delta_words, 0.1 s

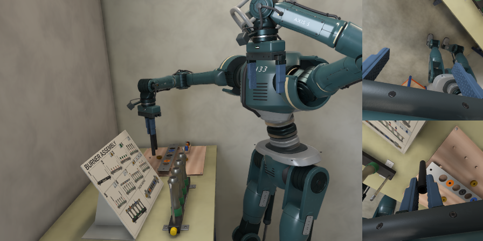R -167 385 1421, 0 100 0, -68 -1 73, 15. L 221 140 894, 0 100 -1, -39 0 92, 110. Base. Camera 615, -2 24 97, 100 8 0

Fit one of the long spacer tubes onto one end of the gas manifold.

R right 11 up 11 near 54 tipaway 0 close 14 L right 0
